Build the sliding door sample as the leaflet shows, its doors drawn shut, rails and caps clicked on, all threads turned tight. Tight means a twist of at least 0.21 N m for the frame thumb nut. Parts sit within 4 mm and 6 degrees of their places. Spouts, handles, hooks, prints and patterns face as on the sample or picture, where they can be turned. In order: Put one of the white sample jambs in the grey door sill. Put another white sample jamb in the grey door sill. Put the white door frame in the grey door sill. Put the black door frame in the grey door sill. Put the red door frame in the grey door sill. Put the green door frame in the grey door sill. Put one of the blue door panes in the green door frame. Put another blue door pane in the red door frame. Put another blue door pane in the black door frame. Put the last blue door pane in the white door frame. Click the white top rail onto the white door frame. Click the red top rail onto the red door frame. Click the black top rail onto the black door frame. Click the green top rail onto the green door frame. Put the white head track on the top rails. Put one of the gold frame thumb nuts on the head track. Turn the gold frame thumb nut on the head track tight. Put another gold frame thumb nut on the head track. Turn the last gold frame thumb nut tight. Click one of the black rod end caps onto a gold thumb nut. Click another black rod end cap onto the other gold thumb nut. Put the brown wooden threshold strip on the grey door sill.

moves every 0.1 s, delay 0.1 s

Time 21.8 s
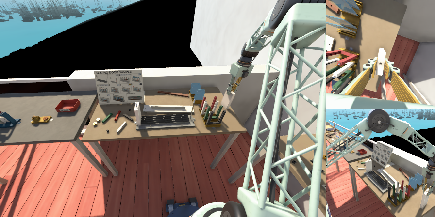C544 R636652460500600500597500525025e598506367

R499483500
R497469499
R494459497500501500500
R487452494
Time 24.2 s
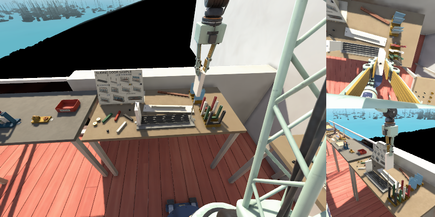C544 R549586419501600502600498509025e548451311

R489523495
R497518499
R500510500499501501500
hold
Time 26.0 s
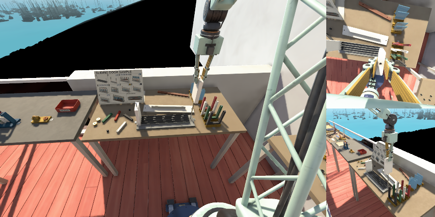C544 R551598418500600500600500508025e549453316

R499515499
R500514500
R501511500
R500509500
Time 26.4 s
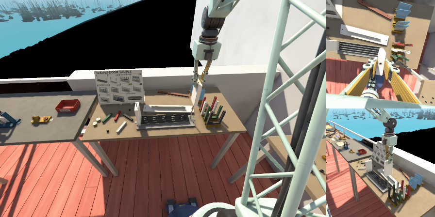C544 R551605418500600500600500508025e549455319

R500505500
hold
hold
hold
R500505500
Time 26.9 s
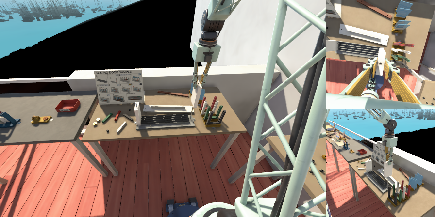C544 R551607418500600500600500508025e549456321

R500512500
R500522500
R500529500
R500537500
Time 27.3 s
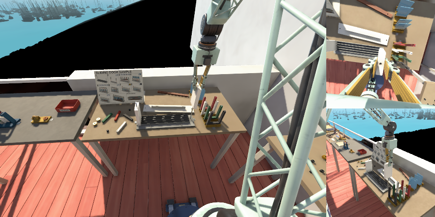C544 R551613418500600500600500508025e549458324

R500541499
R500541500
R500540500
R500537499
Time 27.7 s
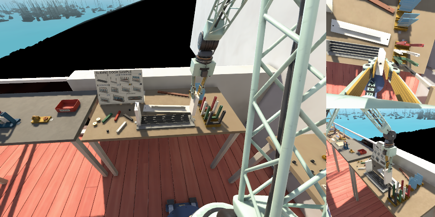C544 R551630418500600500600500508025e549464333

R500532499501500500500
R500524500
R500516500
R500511500
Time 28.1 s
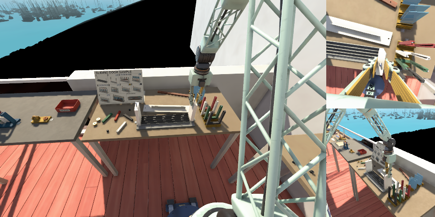C544 R551645418500600500600500508025e549470342

R500508499
hold
R500501500
hold
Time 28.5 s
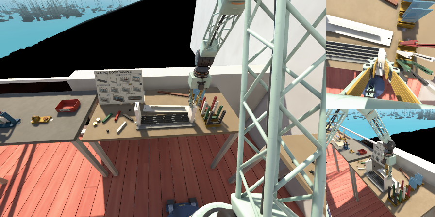C544 R551649418500600500600500508025e549472344

hold
R500500500500500500513
hold
hold
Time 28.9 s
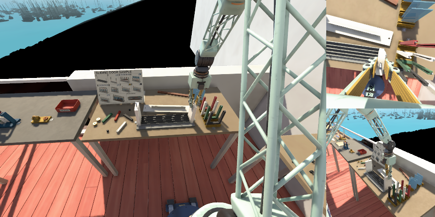C544 R551649418500600500600500508025e549472344

hold
hold
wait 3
R500494500
R500485500
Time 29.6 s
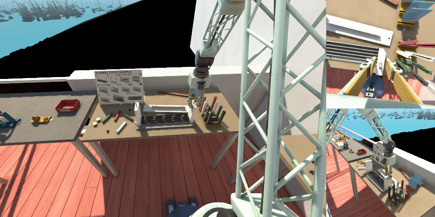C544 R551649418500600500600500508038e549472344

R500473499
R500464500500500500492
R501460500500501500500
R504460501499504500500
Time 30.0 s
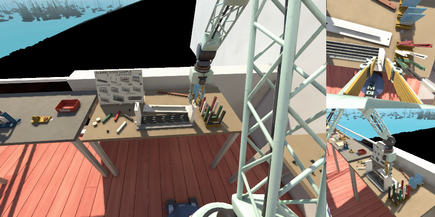C544 R551638418500600501600500508038e549467337

R511470503499510500500
R516481505499515500500
R519490506499517500500
R519494505499518500500
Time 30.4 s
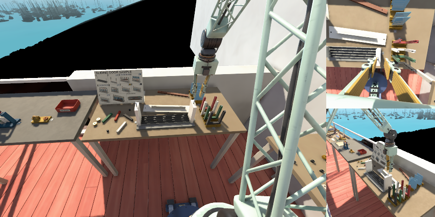C544 R555625419500600501600500494030e551462330

R519497505500518500500
R518499506500518499500
R519500505500518499500
R519501505500518500500
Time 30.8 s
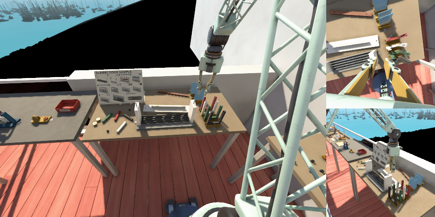C544 R563623421500600500594500466030e555462331

R519501505500517500500
R518502505500517499500
R518503505500518499500
R519502505501518499500
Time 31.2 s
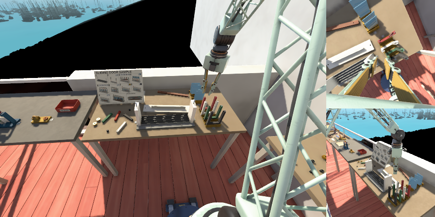C544 R571623424499600500581500442030e560464333

R519502506501517499500
R518503506500517499500
R519505505500518499500
R519506505500518500500
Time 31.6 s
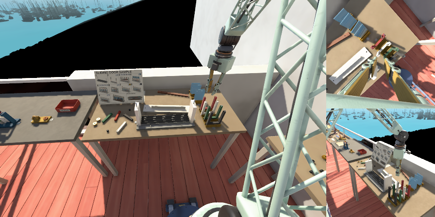C544 R580624426500600500562500422030e564466335

R518506505501518500500
R519508505501517499500
R519509504500517499500
R518512505500518499500
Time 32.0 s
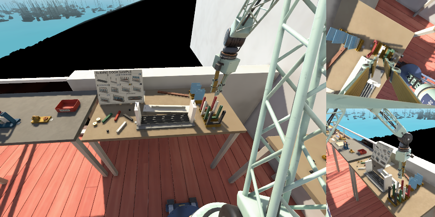C544 R588627428500600500538500408030e568469338

R518517506501517499500
R517521505501516499500
R512524503500511500500
R505522501500505500500
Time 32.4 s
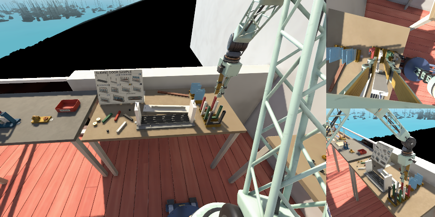C544 R596635431500600500512500401030e573474344

R502515500
R500508500501500499500
R500503500
hold
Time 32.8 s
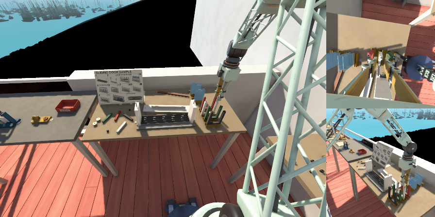C544 R598642431500600499508499400030e575477347

hold
hold
hold
R500504500
R499509500
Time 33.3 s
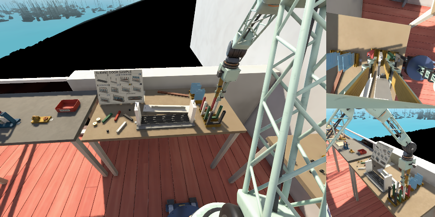C544 R598642431500600500508500400030e575477347

R499513500
R500515500
R500516500
R500515500
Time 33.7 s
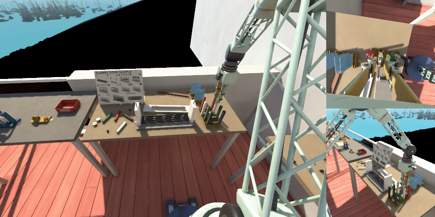C544 R597648431500600500508500400030e576480350

R500512500
R500509500
R500505500
hold
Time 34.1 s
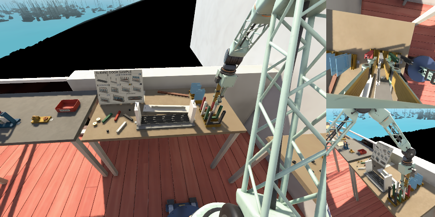C544 R597653431500600500508500400030e576483353

hold
R500500500500500500470
hold
hold
hold
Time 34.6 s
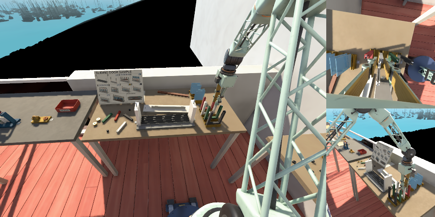C544 R597653431500600500508500400025e576483353

hold
hold
hold
hold
R500493500
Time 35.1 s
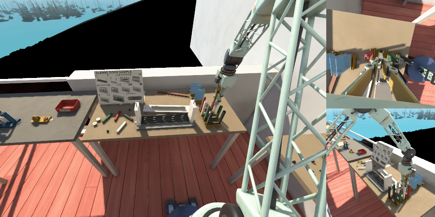C544 R597653431500600500508500400015e576483353

R500484499
R499470499
R498459500
R496450499
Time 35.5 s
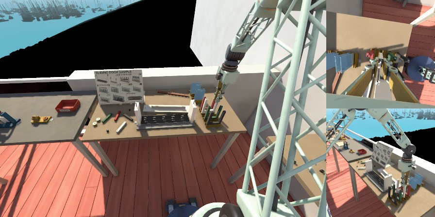C544 R597644431500600500508500400015e575479349

R493448499
R488447498
R483448497
R478450495
